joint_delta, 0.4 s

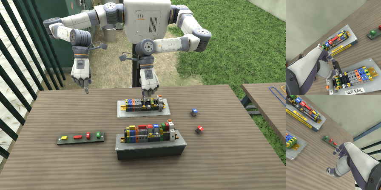R joints 72 69 -63 112 62 -75 45, 560 -334 152, 0 0 -100, 100 -5 0, 35, tips 15 12 124, 15 81 125, 6 44 74, -10 40 66, -21 39 60. L joints 89 5 -85 77 52 -87 79, 634 -65 144, 0 0 -100, -99 -13 0, 15, tips 16 -26 124, 16 -66 125, 7 -45 63, -10 -43 56, -22 -42 50. Torso joints 666. Base. Camera 1140 -158 693, -68 11 -72, 11 99 5

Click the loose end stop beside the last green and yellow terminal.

R504497501499501494500501t500500500i500500500m500500499r500500500l500500500 L494357484370495549470486t501486497i502513497m500501501r500501500l500500500 T497 B500500500
